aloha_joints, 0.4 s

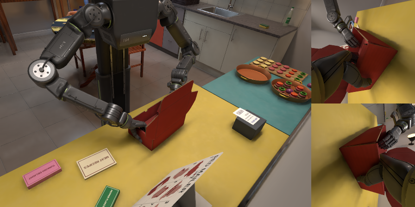R joints 25 60 -63 102 86 -23 -91, 441 -199 23, 55 5 -83, -10 99 -1, 3, tips 13 29 105, 18 45 105, 5 45 105, -10 45 102, -24 44 93. L joints 25 38 -66 113 28 -40 -26, 414 21 51, 49 -3 -87, -7 100 -7, 38, tips 13 -14 104, 18 -65 105, 3 -65 105, -11 -65 102, -24 -66 92. Torso joints 805. Base. Camera 915 -618 718, -56 57 -61, 66 74 8
[0.438, 0.656, -1.143, 1.964, 0.483, -0.700, -0.455, 0.47, 0.013, -0.014, 0.104, 0.018, -0.065, 0.105, 0.003, -0.065, 0.105, -0.011, -0.065, 0.102, -0.024, -0.066, 0.092, 0.429, 1.039, -1.091, 1.777, 1.500, -0.406, -1.586, 0.04, 0.013, 0.029, 0.105, 0.018, 0.045, 0.105, 0.005, 0.045, 0.105, -0.010, 0.045, 0.102, -0.024, 0.044, 0.093, 0.805, 0.000, 0.000, 0.000]

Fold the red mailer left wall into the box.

[0.361, 0.637, -1.120, 1.949, 0.272, -0.714, -0.424, 0.45, 0.013, -0.015, 0.104, 0.018, -0.063, 0.105, 0.003, -0.065, 0.105, -0.011, -0.064, 0.102, -0.023, -0.066, 0.092, 0.411, 1.031, -1.085, 1.751, 1.581, -0.383, -1.689, 0.00, 0.018, 0.068, 0.082, 0.016, 0.026, 0.095, 0.004, 0.035, 0.099, -0.010, 0.040, 0.100, -0.023, 0.040, 0.091, 0.804, 0.000, 0.000, 0.000]
